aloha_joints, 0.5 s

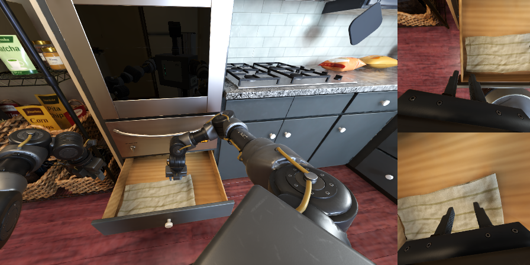R joints 77 39 -107 95 -57 -25 -2, 548 -292 436, 26 -2 -97, -56 -82 -13, 45. L joints 83 -14 -30 11 -80 -62 50, 676 9 616, 13 -5 -99, -77 -64 -7, 25. Torso joints 407. Camera 113 -61 1118, 58 -56 -59, -70 -72 0
[1.444, -0.248, -0.518, 0.199, -1.396, -1.081, 0.877, 0.22, 1.342, 0.680, -1.864, 1.662, -1.003, -0.435, -0.043, 0.41, 0.407]

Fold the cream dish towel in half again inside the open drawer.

[1.444, -0.249, -0.518, 0.198, -1.396, -1.081, 0.876, 0.22, 1.275, 0.748, -1.930, 1.570, -0.937, -0.546, -0.181, 0.41, 0.407]
